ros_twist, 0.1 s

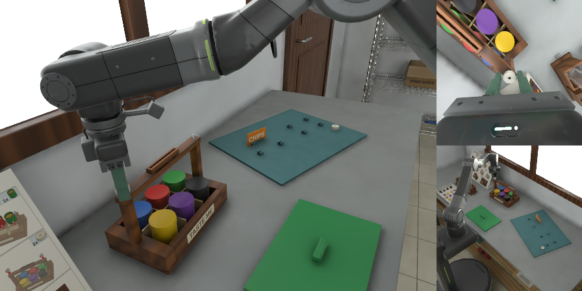R 717 298 195, 0 -1 -100, -82 57 0, 35. Base. Camera 299 574 526, 50 -72 -48, -84 -54 -5

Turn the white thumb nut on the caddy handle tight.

twist: {linear: {x: 0.000, y: 0.000, z: 0.000}, angular: {x: -0.01, y: 0.01, z: 2.20}}
gripper: {position: 0.035}
cmd_vel: {linear: {x: 0.000, y: 0.000}, angular: {z: 0.00}}
